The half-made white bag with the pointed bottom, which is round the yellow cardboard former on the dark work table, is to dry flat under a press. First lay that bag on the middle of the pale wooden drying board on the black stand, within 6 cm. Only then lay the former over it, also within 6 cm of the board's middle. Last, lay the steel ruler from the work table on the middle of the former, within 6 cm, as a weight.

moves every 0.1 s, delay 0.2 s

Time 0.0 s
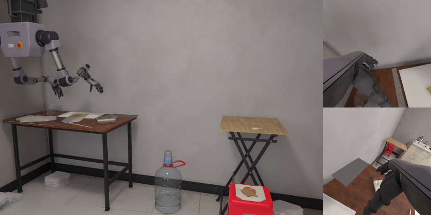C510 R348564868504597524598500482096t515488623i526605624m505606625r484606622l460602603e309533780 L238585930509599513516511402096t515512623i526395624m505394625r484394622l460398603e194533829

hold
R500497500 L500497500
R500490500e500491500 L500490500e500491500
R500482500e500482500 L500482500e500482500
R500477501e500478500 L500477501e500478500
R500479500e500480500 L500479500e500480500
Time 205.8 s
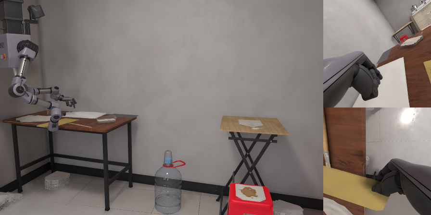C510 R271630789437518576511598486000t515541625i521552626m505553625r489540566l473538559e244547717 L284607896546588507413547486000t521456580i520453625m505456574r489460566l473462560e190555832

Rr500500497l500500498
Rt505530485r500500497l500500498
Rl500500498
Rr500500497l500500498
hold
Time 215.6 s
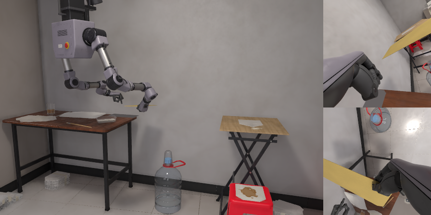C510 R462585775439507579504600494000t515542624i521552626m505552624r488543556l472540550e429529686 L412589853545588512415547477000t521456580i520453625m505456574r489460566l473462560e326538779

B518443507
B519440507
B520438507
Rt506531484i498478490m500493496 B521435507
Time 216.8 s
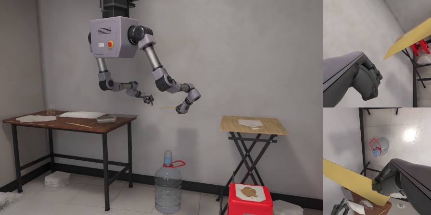C510 R540585754434507575505600494000t515542624i521552626m505552624r488543556l472540550e513529663 L486589828545588515416547472000t521456580i520453625m505456574r489460566l473462560e404538749

B514455505
B512460504
B510467504
B508475503
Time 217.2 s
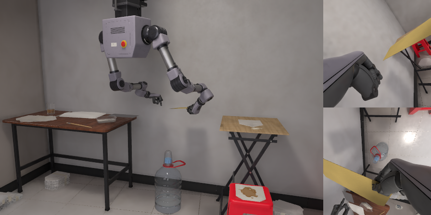C510 R559585750433507574505600495000t515542624i521552626m505552624r488543556l472540550e534529659 L504589823544588516417547470000t521456580i520453625m505456574r489460566l473462560e423538743

B506483502
B503490501
B501496501
B501494501
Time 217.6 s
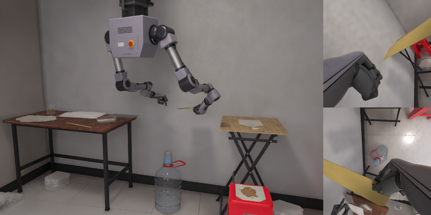C510 R567585748432507573505600495000t515542624i521552626m505552624r488543556l472540550e543529657 L512589821544588516417547470000t521456580i520453625m505456574r489460566l473462560e431538740

B503487501
Rm500494497 B505478502
B507470503
B508463504
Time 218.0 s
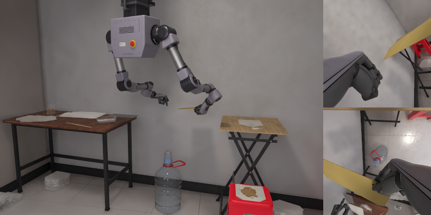C510 R572585747432507573505600495000t515542624i521552626m505552624r488543556l472540550e548529655 L515589820544588516417547469000t521456580i520453625m505456574r489460566l473462560e436538738

B510456505
B511451505
B511446505
B512442506
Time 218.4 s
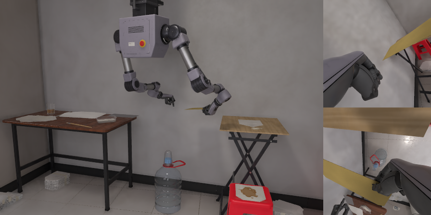C510 R589585742431507572505600495000t515542624i521552626m505552624r488543556l472540550e566529650 L532589814544588517418547468000t521456580i520453625m505456574r489460566l473462560e453538731

B514437507
B515434507
B515434507
B515432507
